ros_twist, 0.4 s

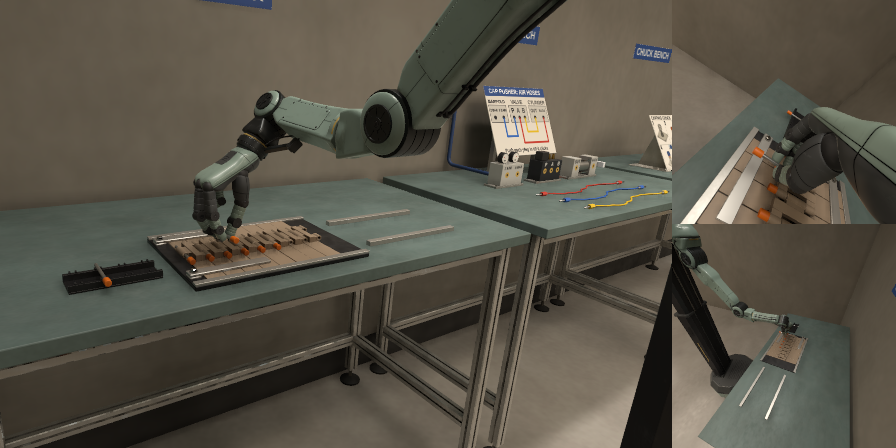R 665 10 78, -7 4 -100, 29 96 2, 2, tips 19 44 148, 31 65 150, 8 66 150, -13 52 67. Camera -80 638 403, 57 -76 -30, -79 -62 7

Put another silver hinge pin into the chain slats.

twist: {linear: {x: -0.105, y: -0.210, z: -0.010}, angular: {x: 0.01, y: 0.12, z: -0.01}}
gripper: {position: 0.001}
thumb: {thumb_x: 0.000, thumb_y: 0.000, thumb_z: 0.000}
index: {index_x: 0.000, index_y: 0.000, index_z: 0.000}
middle: {middle_x: 0.000, middle_y: 0.000, middle_z: 0.000}
ring: {ring_x: 0.000, ring_y: 0.000, ring_z: 0.000}
